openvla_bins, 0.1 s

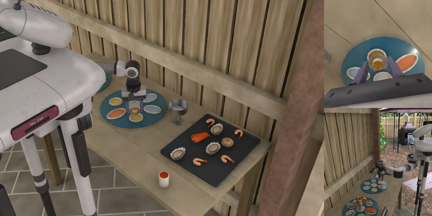R -132 8 1642, 0 80 59, -99 10 -14, 52. Base. Camera 1051, 0 -80 -60

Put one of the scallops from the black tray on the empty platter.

128 129 130 128 128 128 120 128 128 128
